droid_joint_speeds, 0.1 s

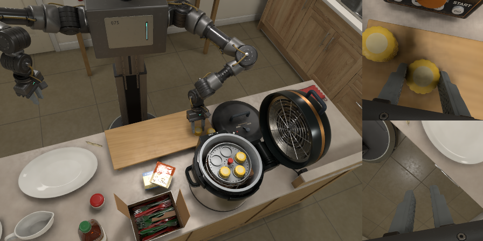R joints 145 64 -132 132 -83 22 88, 368 -422 351, 0 0 -100, 89 -46 0, 22. L joints 83 43 -119 119 -53 -45 -19, 483 291 78, 43 3 -90, 8 -100 0, 45. Torso joints 928. Base. Camera 1152 -90 1245, -52 21 -82, 24 97 10

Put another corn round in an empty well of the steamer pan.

[0.00, 0.01, 0.00, 0.00, 0.00, 0.00, 0.00, 0.80, 0.16, 0.00, 0.02, 0.18, -0.25, 0.05, 0.27, 0.62, 0.001, 0.000, 0.000, 0.00]
